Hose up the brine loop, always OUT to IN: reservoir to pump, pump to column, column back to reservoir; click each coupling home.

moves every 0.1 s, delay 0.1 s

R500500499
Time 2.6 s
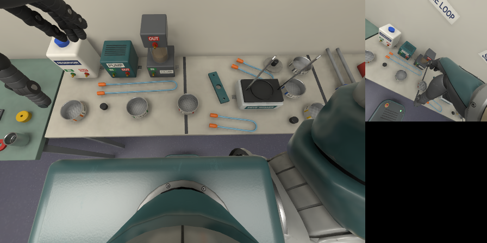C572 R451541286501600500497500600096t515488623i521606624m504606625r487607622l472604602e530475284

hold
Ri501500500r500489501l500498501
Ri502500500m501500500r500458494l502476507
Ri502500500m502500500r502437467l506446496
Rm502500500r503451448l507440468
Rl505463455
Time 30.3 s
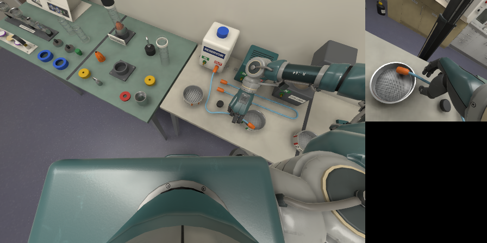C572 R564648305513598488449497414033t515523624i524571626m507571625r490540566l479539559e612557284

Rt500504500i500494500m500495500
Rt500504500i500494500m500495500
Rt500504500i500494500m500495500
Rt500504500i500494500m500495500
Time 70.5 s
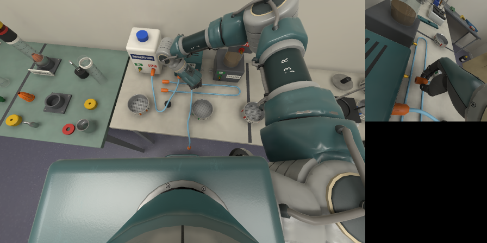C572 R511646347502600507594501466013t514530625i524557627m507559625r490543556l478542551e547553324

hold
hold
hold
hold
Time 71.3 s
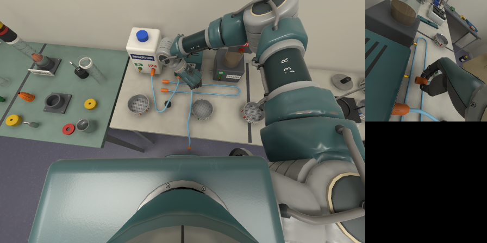C572 R511646347502600507594501466013t514530625i524557627m507559625r490543556l478542551e547553324

hold
hold
hold
hold
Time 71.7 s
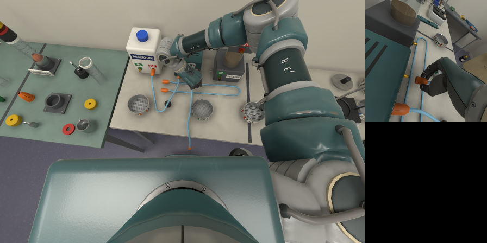C572 R511646347502600507594501466013t514530625i524557627m507559625r490543556l478542551e547553324

hold
hold
hold
hold
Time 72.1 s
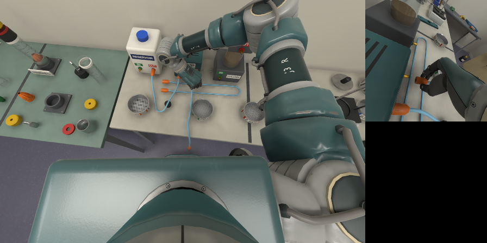C572 R511646347502600507594501466013t514530625i524557627m507559625r490543556l478542551e547553324

hold
hold
hold
hold
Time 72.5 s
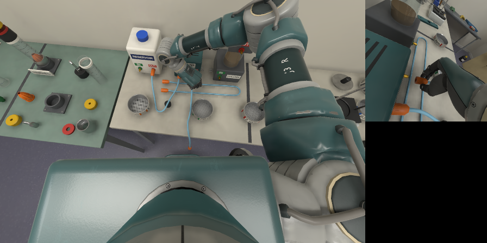C572 R511646347502600507594501466013t514530625i524557627m507559625r490543556l478542551e547553324

hold
hold
hold
hold
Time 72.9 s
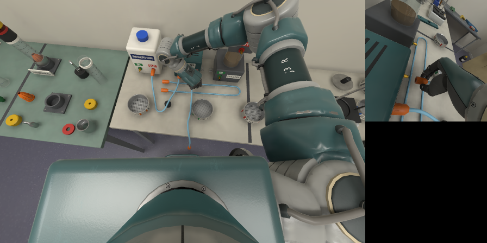C572 R511646347502600507594501466013t514530625i524557627m507559625r490543556l478542551e547553324

hold
hold
hold
hold
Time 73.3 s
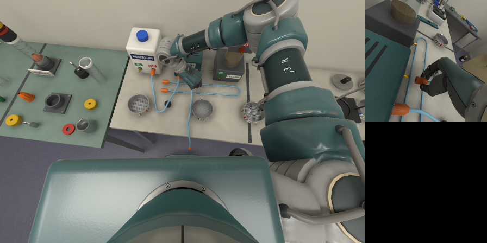C572 R511646347502600507594501466013t514530625i524557627m507559625r490543556l478542551e547553324

hold
hold
hold
hold
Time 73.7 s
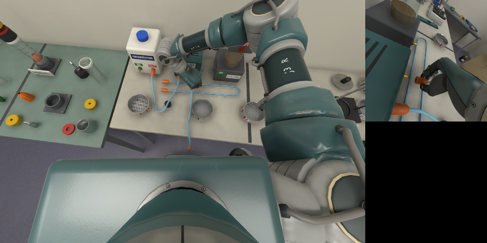C572 R511646347502600507594501466013t514530625i524557627m507559625r490543556l478542551e547553324

hold
R500500503500502499500
R501501507500504499500
R501501509500505500500
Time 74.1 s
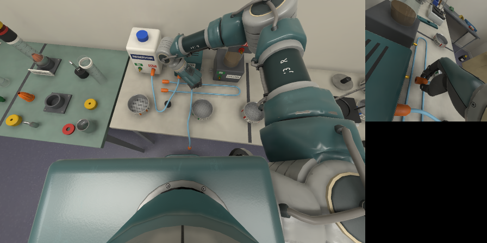C572 R511646348503600507593500464013t514530625i524557627m507559625r490543556l478542551e546553324

R501500508501504500500
R501500507
R500500506
R500500505
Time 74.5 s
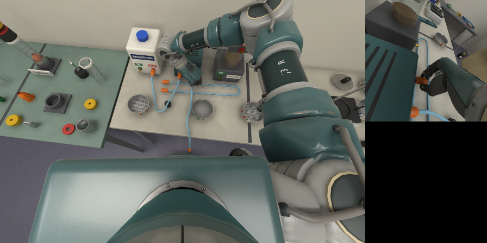C572 R512647352503600508592500460013t514530625i524557627m507559625r490543556l478542551e545555324

R500499505
R500499505
R500499505
R499500503
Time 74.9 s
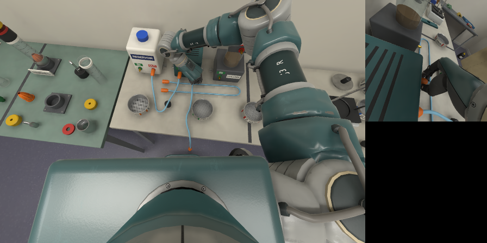C572 R512647354503600507592500460013t514530625i524556627m507559625r490543556l478542551e545555324

Rt505531488i496483493m498485493
Rt505534486i496481492m498483492
Rt506537484i495479491m498482491
hold
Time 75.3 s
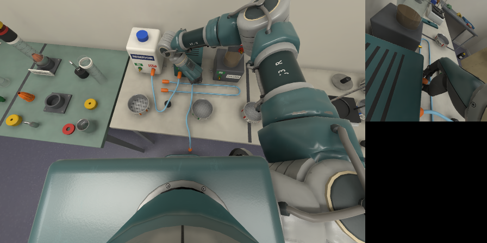C572 R512647355503600507592500460012t513530625i528555626m507559626r490543556l478542551e544555325

Ri492481492m498481491
Ri494480491
hold
R499499500500501500500t507540481i496476489m498479489
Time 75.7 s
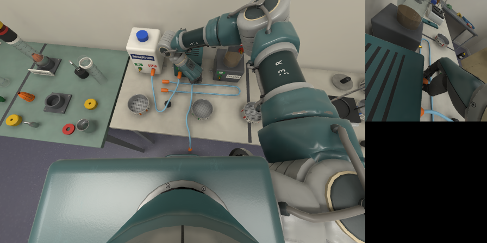C572 R512647355503600507592500460013t512530625i521557627m507559626r490543556l478542551e544555324

R499499501t511555465i497467482m497472482r500500501
R498499502t512558460i496465480m498470480
R497499503t513558459i493465480
R496499504i491465480m498469479r500500499
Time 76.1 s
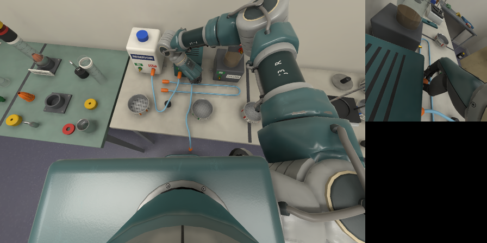C572 R512647355503600507591500459011t512531625i524556627m506558626r490543556l478542551e544556325

R496499506t513558459m498468479
R497499507
R497498509
R496498511501499500500
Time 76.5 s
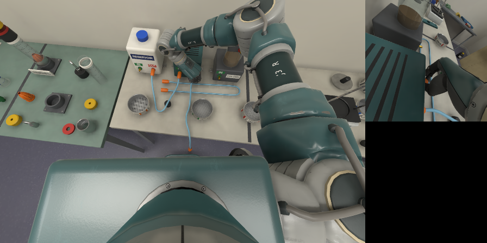C572 R511647357504600506591499459011t513532624i525557627m506559626r490543556l478542551e542556325

R496498513
R496498516
R495498518
R495498518
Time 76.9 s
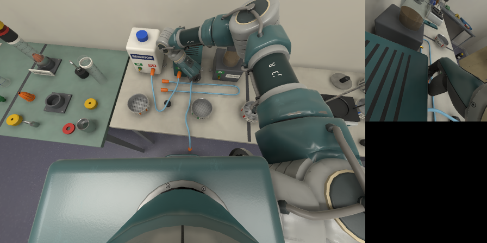C572 R511647359504600505591498459011t511534623i525558627m505561627r490543556l478542551e540557326

R495498517t514555460i489462478m498464477
hold
R496498507
R497499500
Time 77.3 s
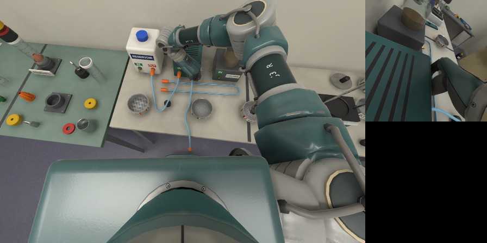C572 R511647361504600505591498459010t510537623i526559628m506564628r490543556l478542551e538558326

R497500494
R497500490
R497500490
R497500491
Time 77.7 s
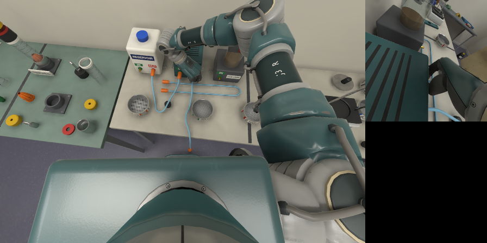C572 R511647357504600507591499459010t513535623i527559628m507562627r490543556l478542551e542556324

hold
hold
hold
hold
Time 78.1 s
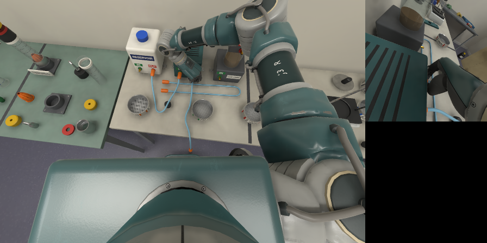C572 R511647356504600508592500460010t513535624i527558627m507561627r490543556l478542551e543555323

hold
hold
hold
hold
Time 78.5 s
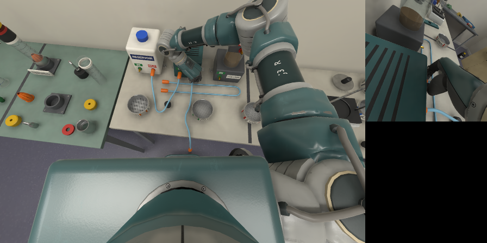C572 R511646356504600508592500460010t513534624i527558627m507561627r490543556l478542551e543555323

R497500495t510553464i489467483m497468480r500500501
R498500497t506535483i494484493m498483490r500498504l501499503
R498500498t502501499i498503498m499503497r500497508l501498507
R498500497t502486501i499515499m500512499r500498505l500498505
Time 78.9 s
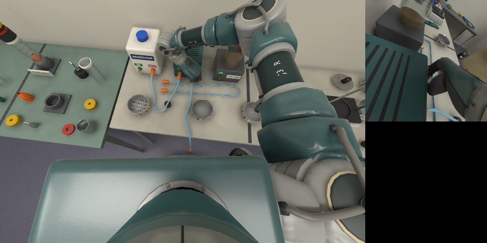C572 R511647357503600508592500460012t513534624i526559627m506562627r490542558l479541553e543556324

Rt503484501i499516498m501513499
R499498498t501486500i498513498r500500502l500500502
R499491497t500496500i498504499m500503500
R499481493500501500500i499499500m500499500r500500502
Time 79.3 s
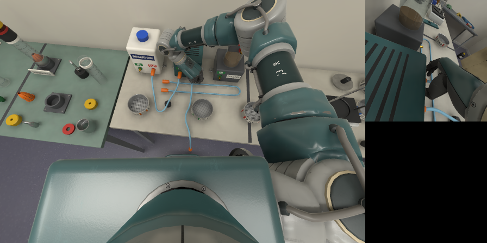C572 R511646357503600507592500460041t515519624i524575625m506575625r490540563l478540558e543556324

R498470485500506500500r500500502l500500501
R496466479501512500500t500501500
R495477474502522500500
R493492472502530501500l501499501
